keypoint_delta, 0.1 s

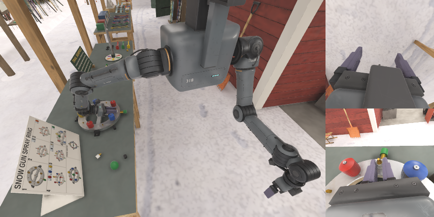R -383 782 819, 83 43 37, 41 0 -91, 19. L 509 784 253, 0 100 0, -96 0 -28, 94. Base. Camera 832, -2 69 73, 100 3 0

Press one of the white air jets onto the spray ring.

R500498499492500516506500484 L500501499 B500500500
